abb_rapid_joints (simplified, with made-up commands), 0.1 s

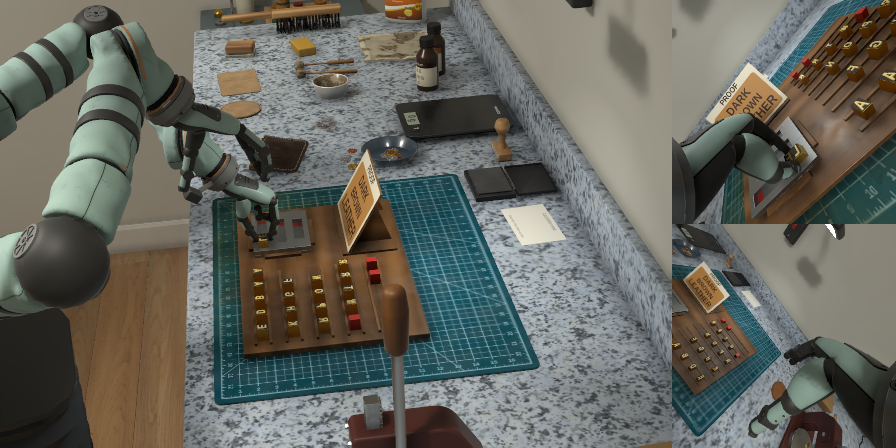R joints 115 83 -60 120 134 -115 103, 419 -206 326, 0 0 -100, 100 0 0, 81, tips 13 -10 103, 18 89 104, 3 90 105. L joints 104 61 -102 118 70 -65 104, 514 130 41, 3 1 -100, -99 17 -3, 4, tips 13 -27 104, 13 -51 105, 6 -38 52. Torso joints 237. Base. Camera 261 -1457 952, 20 85 -49, 96 -27 -6
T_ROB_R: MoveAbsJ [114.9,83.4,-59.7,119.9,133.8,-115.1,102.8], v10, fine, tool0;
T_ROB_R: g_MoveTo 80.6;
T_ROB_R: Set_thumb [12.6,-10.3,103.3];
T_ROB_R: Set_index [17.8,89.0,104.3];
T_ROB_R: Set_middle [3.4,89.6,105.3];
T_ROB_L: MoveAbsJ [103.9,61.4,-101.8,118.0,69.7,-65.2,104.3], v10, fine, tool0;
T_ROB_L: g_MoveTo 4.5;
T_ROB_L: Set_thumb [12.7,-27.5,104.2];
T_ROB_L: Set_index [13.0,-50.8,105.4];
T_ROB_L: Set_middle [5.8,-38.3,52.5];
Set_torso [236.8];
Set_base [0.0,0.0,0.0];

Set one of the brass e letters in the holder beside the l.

T_ROB_R: MoveAbsJ [114.9,83.5,-59.7,120.0,133.9,-115.2,102.8], v10, fine, tool0;
T_ROB_L: MoveAbsJ [103.8,61.5,-101.8,118.2,69.3,-65.3,104.7], v10, fine, tool0;
T_ROB_L: g_MoveTo 0.0;
T_ROB_L: Set_thumb [13.1,-34.1,102.2];
T_ROB_L: Set_index [14.0,-44.3,103.4];
T_ROB_L: Set_middle [5.8,-38.4,52.4];
